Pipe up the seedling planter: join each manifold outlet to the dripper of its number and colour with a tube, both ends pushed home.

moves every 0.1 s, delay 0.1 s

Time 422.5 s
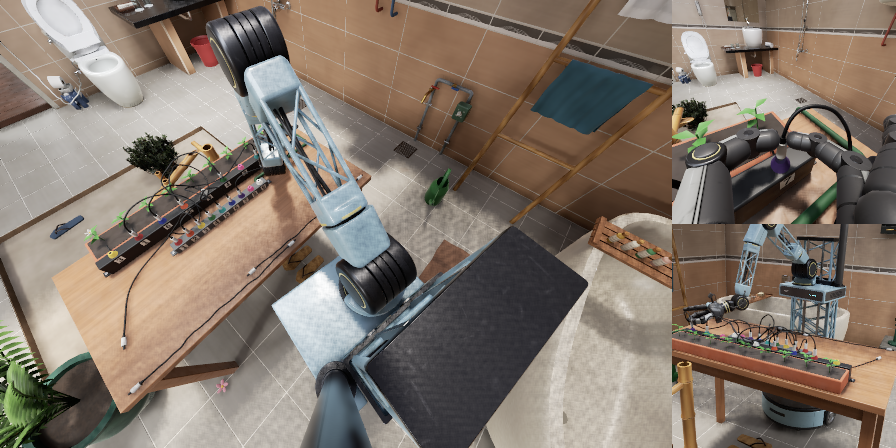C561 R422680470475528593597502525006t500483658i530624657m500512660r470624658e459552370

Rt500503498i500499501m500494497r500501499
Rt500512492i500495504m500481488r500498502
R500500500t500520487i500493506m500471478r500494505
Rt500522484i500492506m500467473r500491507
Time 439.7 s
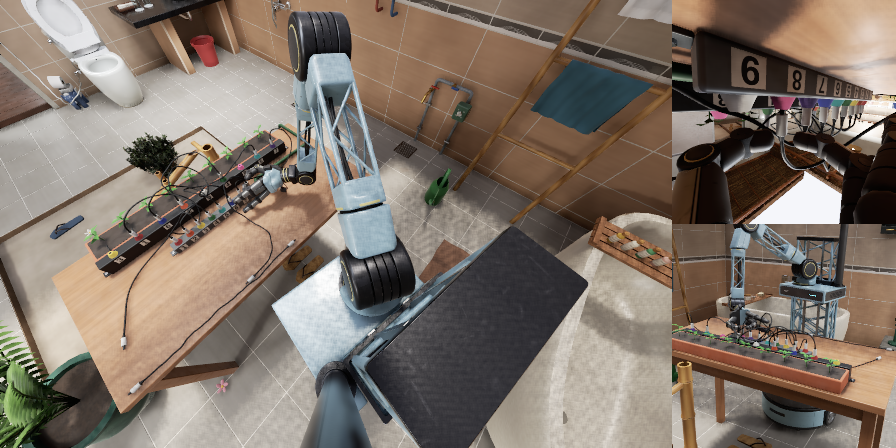C561 R402687406403522500500500400022t500476658i530625657m500521660r470622660e490558390

Rm500495500
Rt500504500m500495500
Rt500503500m500495500
Rt500504500m500495500
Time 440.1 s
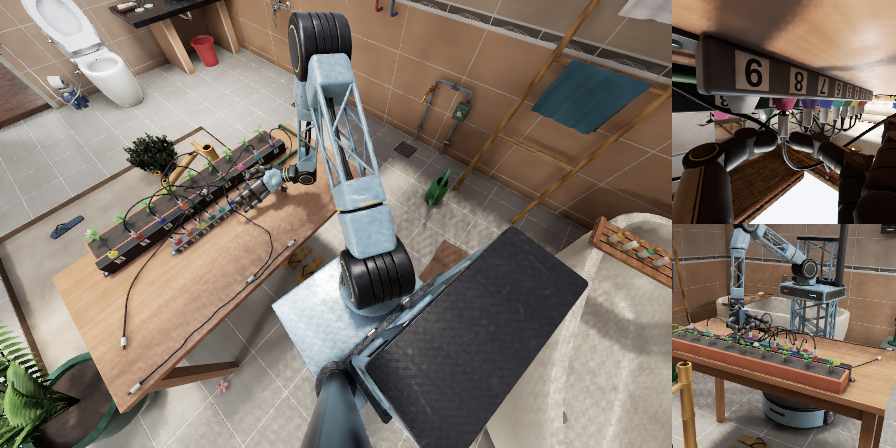C561 R403687406403522500500500400012t500481658i530625657m500515660r470621660e490558390

Rt500504500m500495500
Rt500500499m500499499
R501500500t500507495i500496503m500487493r500502498
R502501500t500514491i500493506m500477485r500498502
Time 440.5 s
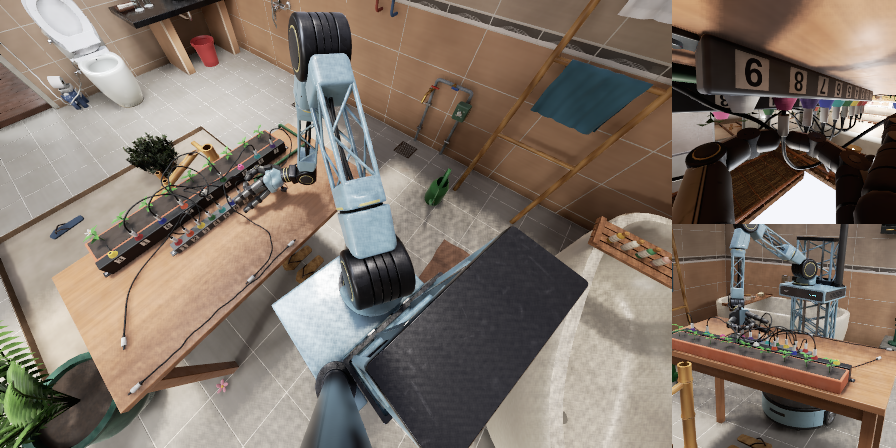C561 R403687406403522500500500400006t500483659i530625657m500512661r470621660e490558390

R502504500t500516490i500493506m500475483r500495504
R502507500i500492506r500493506
R501509500t500517490i500492506m500474482r500493505
R501511500i500492506m500474481r500494504
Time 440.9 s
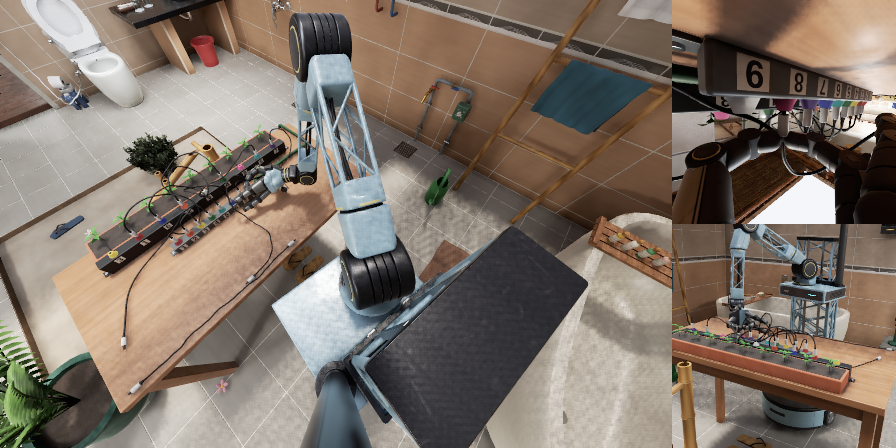C561 R403687407402522500500500400003t500484657i530617663m500510660r470616664e490559391

R501513500500500499500t500517490i500492505m500473481r500497502
R501513499t500518489i500492505m500472479
R501516499i500493504m500471479r500505497
R501517500t500519488i500494504m500471478
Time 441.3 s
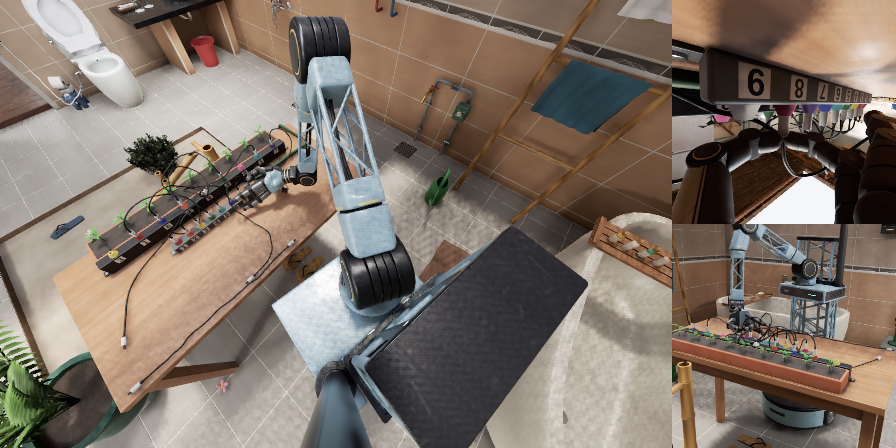C561 R403689407402522500500501400002t500485657i530607670m500510660r470606671e489561392

R501513500
R501508499i500497502m500469477
R501507499
Rt500520487m500468476
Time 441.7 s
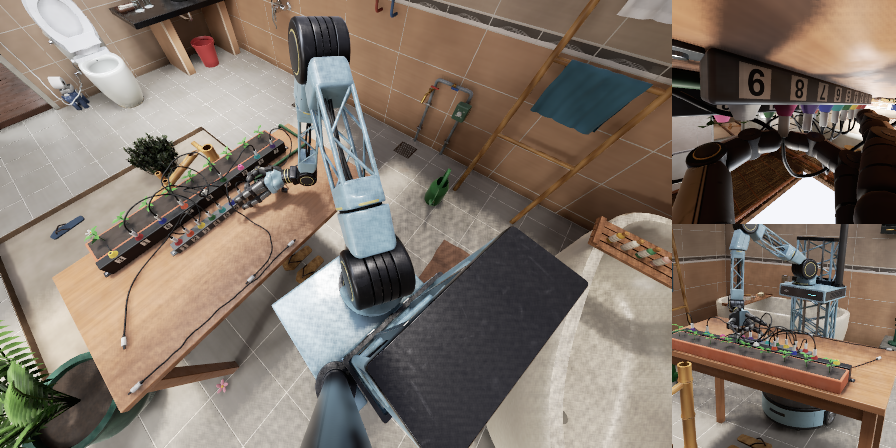C561 R403689407403523500500501400002t500485657i530602673m500510660r470611668e489560391

hold
Rt500521486i500499500m500467474r500499501
R501506500
R500503500t500522485i500498501m500466472r500498501
R500500500i500497501
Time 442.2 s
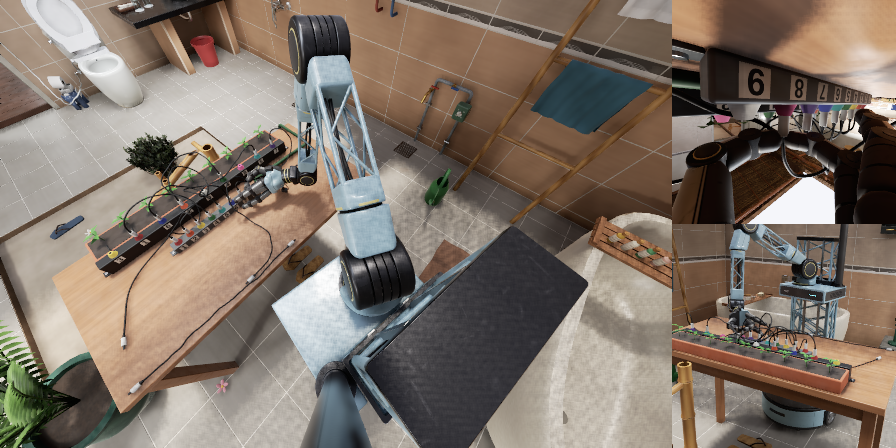C561 R403688407403523500500501400002t500485657i530600674m500510661r470610669e489560391

R500498499t500523485m500465471
R500497499
Rt500523484i500498501m500464470r500504498
Rt500524483m500463469
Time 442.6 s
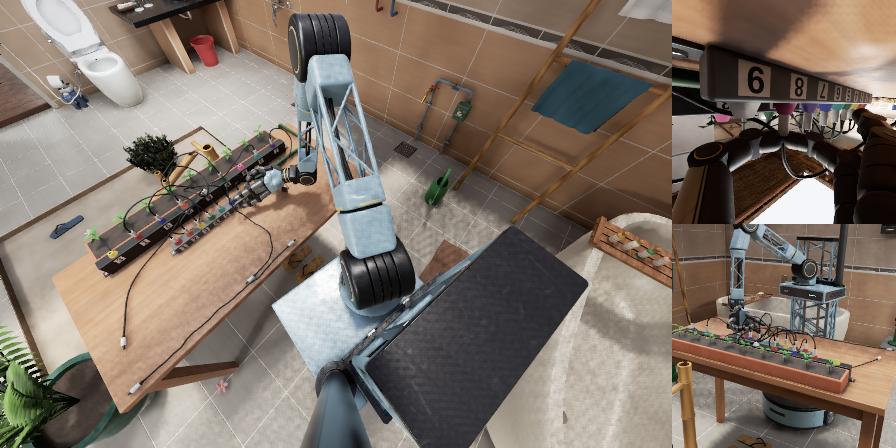C561 R403688406403523500500500400000t500486658i530597675m500509661r470604673e490559390

hold
Ri500499501m500463468r500501499
Ri500499500m500464468r500499501
Rt500514490i500507497m500476480r500503498
R501499500t500494497i500517491m500502494r500510492
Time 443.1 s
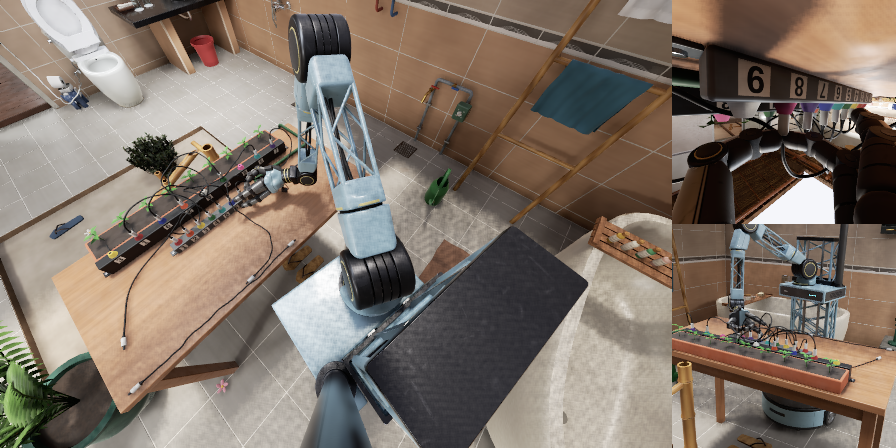C561 R403688406403523500500500400000t500486658i530596676m500509661r470608670e490559390

Rt500480500i500527483m500523499r500509493
Rt500476501m500527500r500514488
Rt500476502i500514489m500525502
R500501500t500484501m500511501
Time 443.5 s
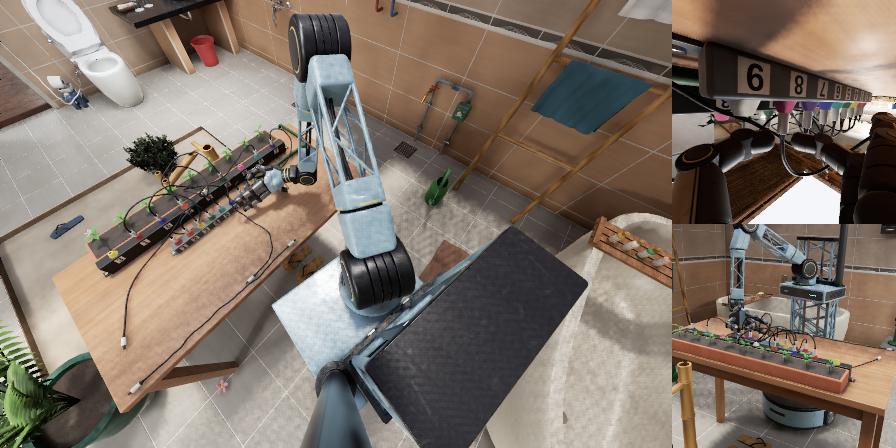C561 R403688407403523500500500400029t500473657i530619662m500525659r470617663e490559390

Rt500496500m500502500
Rt500502500
R500499500
R500498500
